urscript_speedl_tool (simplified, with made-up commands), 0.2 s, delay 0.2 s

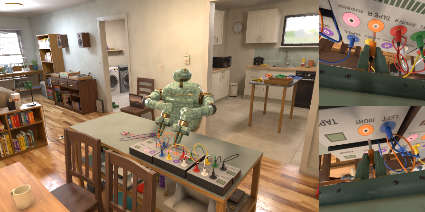R -18 633 1438, -33 75 -57, 85 -2 -52, 13. L 89 628 1263, -37 82 -43, 75 -1 -66, 13. Base. Camera 758, -1 28 96, 100 3 0

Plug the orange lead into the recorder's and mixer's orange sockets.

right: speedl(in_tool([0.007, -0.006, 0.015, 0.00, 0.00, 0.00]), a=5)
right: rq_move(254)
left: speedl(in_tool([0.008, -0.001, 0.009, 0.00, 0.00, 0.00]), a=5)
left: rq_move(255)
set_base([0.000, 0.000, 0.00])
